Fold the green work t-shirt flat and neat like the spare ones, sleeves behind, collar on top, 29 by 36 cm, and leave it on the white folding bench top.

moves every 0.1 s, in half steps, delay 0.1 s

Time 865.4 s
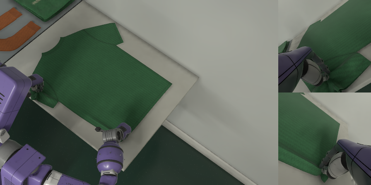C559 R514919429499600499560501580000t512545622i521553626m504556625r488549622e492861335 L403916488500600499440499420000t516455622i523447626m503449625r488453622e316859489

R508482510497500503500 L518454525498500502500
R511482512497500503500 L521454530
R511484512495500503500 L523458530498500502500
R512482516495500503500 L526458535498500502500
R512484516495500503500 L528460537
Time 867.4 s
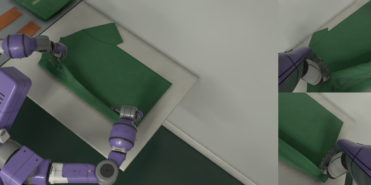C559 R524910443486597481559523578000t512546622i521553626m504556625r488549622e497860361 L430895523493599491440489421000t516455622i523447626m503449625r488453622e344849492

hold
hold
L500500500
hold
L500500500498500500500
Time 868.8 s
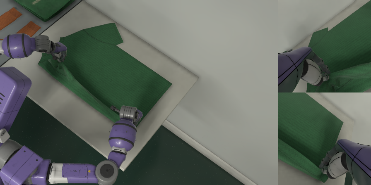C559 R524910443486597481559523578000t512546622i521553626m504556625r488549622e497860360 L430895523493599490440488421000t516455622i523447626m503449625r488453622e344849492

R514512517495500505500 L532532542497500503500
R512514518495500503500 L531534540
R510514516495500503500 L526538535498500502500
R511514514495500503500 L526538533
R511516512497500503500 L523542532498498500500
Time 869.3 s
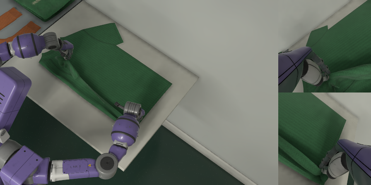C559 R527913447482596477558529576000t512546622i521553626m504556625r488549622e497861369 L437903533491599488440485421000t516455622i523447626m503449625r488453622e356853490

R509518512497500503500 L522544528498498500500t503476487
R508516508497500503500 L517542523
R508516508 L517540521500500502500
R506514507498500500500 L512538518
R503514505498500500500 L511536514
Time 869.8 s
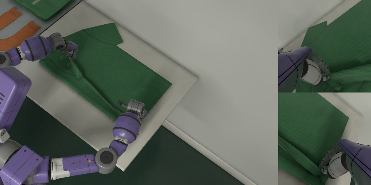C559 R529917450480594474557533575000t512546622i521553626m504556625r488549622e496862375 L442914540490598486441482421000t516455622i523447626m503449625r488453622e368859487

R503510503498500500500 L506528511
R503508503 L505522505500500500500
L502512502
hold
hold
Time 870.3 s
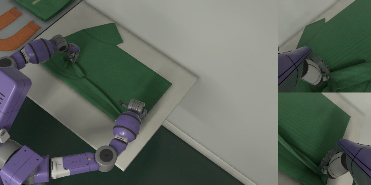C559 R530919450480594473557534575000t512546622i521553626m504556625r488549622e495863377 L443919541490598486441482421000t516455622i523447626m503449625r488453622e374863484

R500500500502500500500t506523488 L500500502502500500500t503476488
R502500502503500497500t505516493i498487494m501492497r500502500 L503500503503500497500t502483492i496514494m501505497r500498500
R503500503507500494500t504500499i499498498m500499499r499507500 L503500505505500495500t500499499i498502498m501497500r500493500
R503500505509500494500t503492502i500503499m500500499r500507500 L503502505507500494500t499506501i499498499m500496500r500493500e486496509
R503500505509500494500t503485503i500509500m500506500r500508500 L504502507507500494500t500514502i500492499m500490500r500490500
R505500505509500494500t503489502i500505500m500503500 L508500507509500494500t500510502i499497499m500495500r500495500
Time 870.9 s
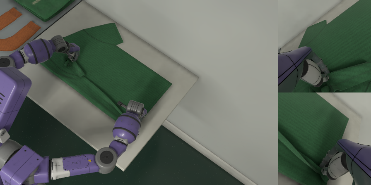C559 R531919451482596477558529576000t513543622i521555625m504556625r487554622e496863375 L444920542492599489440487421000t515457623i522444626m504445625r488447622e372863485

R506500507510500492500t501490501i500508501m500507501r500509500 L506500507509500494500t500511501i499493500m500493500r500492500
R506500507510500492500t500498500i500502500m500502500r500504500 L505502505509500494500t500504500i500497500m500497500
R503500505510500492500t500495500i500506500m500506500r500507500 L505500505507500492500t500506500i500493501m500494501r500491500
R503500505511500494500t500499500i500502500m500502500r500502500 L506502507507500494500t500502500i500497500m500497500r500496500
R505502505511500494500t500494500i500506500m500506500r500507500 L506500507507500494500t500506500i500494500m500494500r500494500
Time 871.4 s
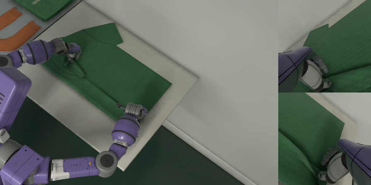C559 R532919453489598485559519578019t515530624i521564625m504563625r488564622e496864371 L445920544497600496440496420019t515470624i521436625m504436625r488436622e369863486

R505502505509500494500t500498500i500502500m500502500r500502500 L505500505507502494500t500502500i500498500m500498500r500498500
R503502503507500494500t500494500i500506500m500506500r500506500 L503500505507500494500t500506500i500494500m500494500r500494500
R501500504505500495500m500505500 L503502503505500497500
R502500502503500497500t500496500
R502500502 L500500502
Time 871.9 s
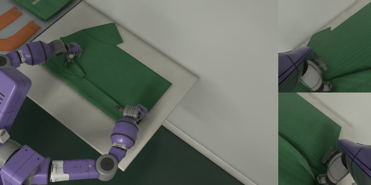C559 R533920455494600492560510580033t515523624i521571625m504571625r488572622e496865368 L447920546502600502440503420034t515477624i521429625m504428625r488428622e367864487

hold
hold
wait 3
R503502505502500498500 L505500505505500497500
R509502512505500495500 L510500510508500492500
R512502516507500494500 L514502515512500489500
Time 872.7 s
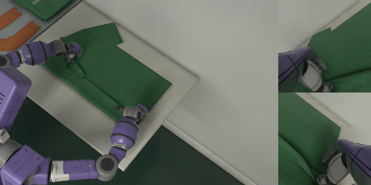C559 R534920455495600493560508580036t515521624i521572625m504573625r488573622e496865368 L447920546502600504440504420036t515479624i521428625m504427625r488427622e367864487

R514502517509500494500 L514500519514500489500
R514502519509500494500 L516498519516500488500
R517500521509500494500 L519498520516500488500
R517498523510500492500 L521498520517500486500
R517496523510500492500 L519496522517500486500
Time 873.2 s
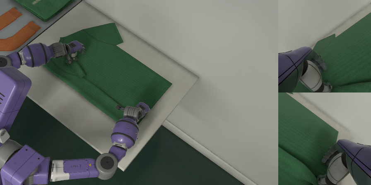C559 R537920460499600500560501580036t515521624i521572625m504573625r488573622e496866371 L451919551511598515441518422036t515479624i521428625m504427625r488427622e367866487

R517494523510500492500 L519496520517500486500
R517492523510500492500 L519498520517500486500
R514492519510500492500 L519500520518500488500
R514492517509500494500 L516498519516500488500
R512492516507500494500 L514498515514500489500
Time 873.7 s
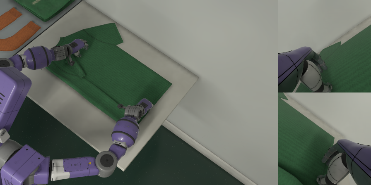C559 R542919466507599509560488579036t515521624i521572625m504573625r488573622e495868373 L457918557523592530444538426036t515479624i521428625m504427625r488427622e369870485

R509492514505500495500 L511498512510500492500
R506494507
L503500503
R502500500502500500500
R500500500
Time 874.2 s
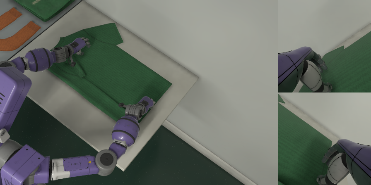C559 R544917469510599513559483579036t515521624i521572625m504573625r488573622e495868375 L459918560528589537446546429036t515479624i521428625m504427625r488427622e372872484

hold
hold
R500492498498500500500 L496490499498500502500e495484505
R499484496497500503500m500499500 L493480495495500505500t500499500i500499500r500501500
R497478495 L489470494491500506500i500501500m500501500
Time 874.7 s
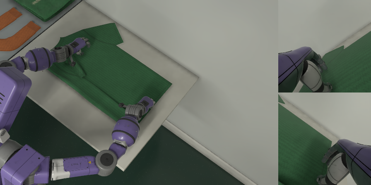C559 R544916469510599513559483579036t515521624i521572625m504573625r488573622e495868374 L459917560527589536446545429036t515479624i521427625m504427625r488427622e372871484

R494478491497500503500t500501500i500499500 L483472489490500508500
R491476486497500503500 L479470486488500509500t500496499
R488476482495500503500r500499500 L473470479486500509500t500499500
R486478474495500505500 L468470474486500511500t500501500
R481480471495500505500m500499500 L460472468484500512500i500499500r500501500
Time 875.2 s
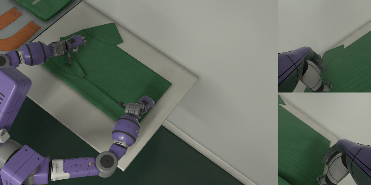C559 R542910465508599510560488579035t515522624i521571625m504572625r488572622e496865372 L453910556521594527443534425033t515476624i521428625m504428625r488428622e366864487

R478484464495500503500e504482464 L455474461484500512500t500497500i500502500m500501500e449464517
R473486459495500503500t500501500i500499500 L447478456484500512500t500499500i500501500e444464516
R471490453495500505500 L443484453484500512500t500497500
R469494450493500506500r500499500 L438488448484500512500t500501500
R466498446493500506500 L435490445484500512500
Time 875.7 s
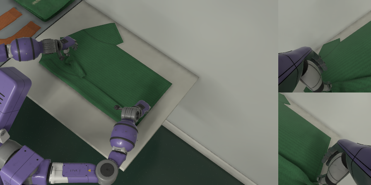C559 R535907455504600506560493580033t515523624i521571625m504571625r488572622e497862362 L440904545511598515441518421031t515475624i521429625m504429625r488429622e352856491

R463500445495500505500t500501500i500499500 L434494441484500512500i500501500m500501500r500501500
R465502444495500505500m500499500 L434498443486500511500e439480501
R468504448 L437502444488500509500
R469506451497500503500 L442504449490500508500
R473506459497500503500 L452506457490500508500
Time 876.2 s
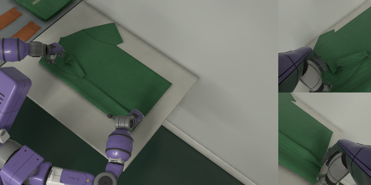C559 R527907441501600502560498580031t515523624i521570625m504570625r488571622e496860348 L424904530503600504440505420031t515476624i521430625m504430625r488429622e335851492

R484504475 L472502475
hold
L500500498
hold
R500500502t500499500i500501500m500501500r500501500 L502502500t500501500i500499500m500499500r500499500
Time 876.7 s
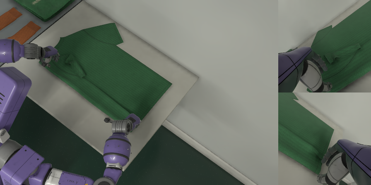C559 R524908436500600500560500580031t515523624i521570625m504570625r488571622e495860342 L418904525500600500440500420031t515476624i521430625m504430625r488429622e329851492

R504504507502500498500 L507508505502500498500
R509510512505500497500t500498500i500502500m500502500r500502500 L512516510505500495500t500502500i500498500m500498500r500498500
R512516518507500494500i500502500 L518524517509500494500
R514518519510500492500t500498500i500503500m500502500r500502500 L520528518510500492500t500503500i500497500m500497500r500497500
R515520523510500492500t500498500m500502500r500502500 L523530520510500492500
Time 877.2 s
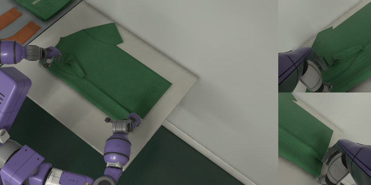C559 R526910439503600504560495580035t515522624i521572625m504572625r488573622e495861344 L421907527503600504440505420035t515478624i521428625m504428625r488427622e330853492

R515520523512500491500t500498500i500502500m500502500r500502500 L523530522512500491500t500503500i500497500m500497500r500497500
R515522523512500491500t500497500i500502500m500503500r500502500 L525532523512500491500
R515522521512500491500 L523530522512500491500t500503500i500497500m500497500r500498500e515518501
R513522522512500491500t500497500i500502500m500502500r500502500 L521528522512500491500
R512520520510500492500i500502500m500502500r500502500 L521524520510500492500t500502500i500498500m500498500r500498500
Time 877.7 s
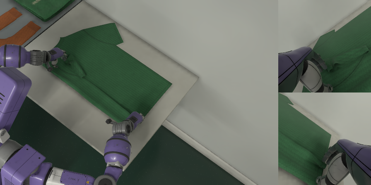C559 R530915446510598514559482579042t515518624i521575625m504576625r487576622e495864346 L428915533510598515441518422044t515482624i521424625m504424625r488424622e334859492

R512516516508500492500t500498500i500502500r500502500 L516520519508500492500
R509514514507500494500 L516516517508500492500
R510510516505500497500e503498514 L517510521507500494500
R514506519e502500520 L520504526505500497500
R520502524e504500528 L523500530503500497500
